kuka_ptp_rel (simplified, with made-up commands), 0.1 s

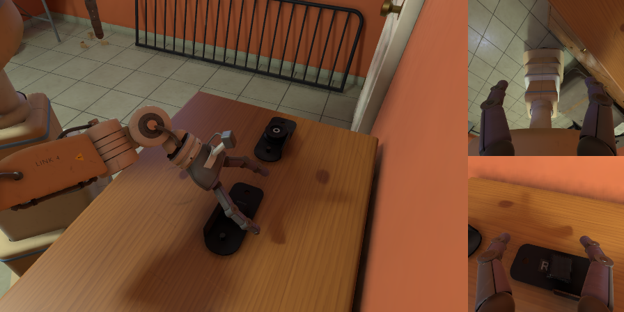R joints 9 45 -33 100 23 -61 145, 487 -480 42, 69 -43 -58, -53 -84 0, 119, tips 0 -69 147, 0 67 147. L joints 119 -16 -92 89 -80 27 -73, 282 -37 240, 0 0 -100, 0 -100 0, 126, tips 0 75 146, 0 -74 147. Torso joints 518. Camera 308 -800 509, 27 66 -70, 93 -36 1

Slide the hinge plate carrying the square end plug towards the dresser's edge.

R: PTP_REL {A1 0.29, A2 -0.84, A3 -0.60, A4 -1.73, A5 0.56, A6 1.24, A7 -0.26}
R: GRIP(117.2)
R: SET_thumb({thumb_x 0.0, thumb_y 1.3, thumb_z 0.5})
